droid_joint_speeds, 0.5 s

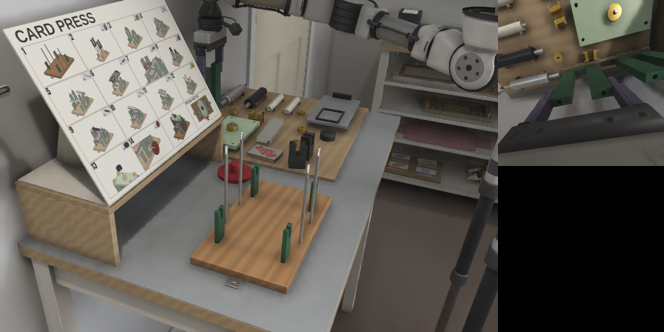R joints 31 97 -86 53 -87 97 -157, 909 -54 144, 0 0 -100, 1 100 0, 96. Torso joints 617. Base. Camera 357 1095 550, 30 -82 -48, -93 -37 4

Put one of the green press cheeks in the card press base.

[0.19, 0.16, 0.15, 0.63, 0.18, 0.16, 0.49, 0.25, 0.000, 0.000, 0.000, 0.000]
